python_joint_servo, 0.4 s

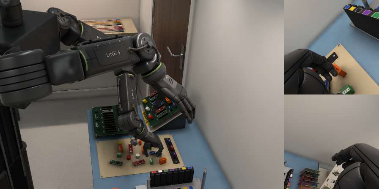R joints 122 34 -112 104 79 -67 73, 560 -101 503, 0 0 -100, 100 0 0, 81, tips 13 -10 103, 18 89 104, 3 90 105, -11 90 102, -24 88 86. L joints 49 41 -103 92 8 -64 114, 458 212 51, 0 0 -100, -92 -40 0, 30, tips 13 -18 105, 20 -61 105, 5 -60 105, -8 -34 55, -18 -32 50. Torso joints 922. Base. Camera 640 -829 1020, -19 82 -54, 97 24 3
right.servo_j([2.129, 0.595, -1.957, 1.818, 1.381, -1.172, 1.276])
right.gripper.move(0.081)
right.move_thumb(0.013, -0.010, 0.103)
right.move_index(0.018, 0.089, 0.104)
right.move_middle(0.003, 0.090, 0.105)
right.move_ring(-0.011, 0.090, 0.102)
right.move_little(-0.024, 0.088, 0.086)
left.servo_j([0.852, 0.709, -1.798, 1.609, 0.146, -1.119, 1.988])
left.gripper.move(0.030)
left.move_thumb(0.013, -0.018, 0.105)
left.move_index(0.020, -0.061, 0.105)
left.move_middle(0.005, -0.060, 0.105)
left.move_ring(-0.008, -0.034, 0.055)
left.move_little(-0.018, -0.032, 0.050)
torso.move(0.922)
base.move(0.000, 0.000, 0.000)

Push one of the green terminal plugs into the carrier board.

left.servo_j([0.836, 0.697, -1.799, 1.574, 0.132, -1.097, 1.997])
left.gripper.move(0.023)
left.move_thumb(0.013, -0.025, 0.105)
left.move_index(0.020, -0.057, 0.105)
left.move_middle(0.005, -0.055, 0.105)
left.move_little(-0.018, -0.032, 0.049)
